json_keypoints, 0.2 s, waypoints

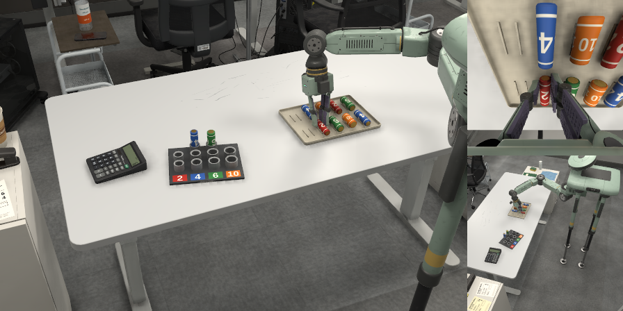R 711 119 28, -26 -1 -97, 2 -100 1, 20. Base. Camera -512 848 956, 75 -27 -61, -35 -94 -1
{"arm": {"points": [741.5, 120.2, 143.9, 710.3, 138.7, 27.8, 711.1, 99.1, 28.0]}, "base": [0.0, 0.0, 0.000]}

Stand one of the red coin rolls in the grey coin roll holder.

{"arm": {"points": [741.5, 120.1, 147.9, 710.4, 133.7, 31.8, 711.0, 104.2, 32.0]}, "base": [-0.1, 0.2, 0.000]}
